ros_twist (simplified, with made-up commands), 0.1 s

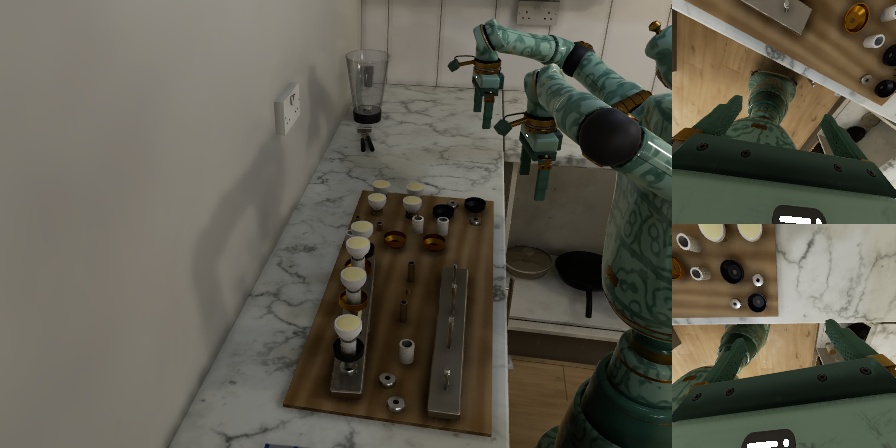R 368 -462 1162, 0 0 -100, 0 -100 0, 110. L 345 -49 1173, 0 0 -100, 0 -100 0, 110. Base. Camera 767 1219 1821, 0 -86 -51, -100 1 -1

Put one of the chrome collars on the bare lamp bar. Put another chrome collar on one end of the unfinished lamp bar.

right_twist: {linear: {x: 0.000, y: 0.000, z: 0.000}, angular: {x: 0.00, y: 0.00, z: 0.00}}
right_gripper: {position: 0.110}
left_twist: {linear: {x: 0.000, y: 0.000, z: 0.000}, angular: {x: 0.00, y: 0.00, z: 0.00}}
left_gripper: {position: 0.110}
cmd_vel: {linear: {x: 0.126, y: -0.037}, angular: {z: -0.25}}
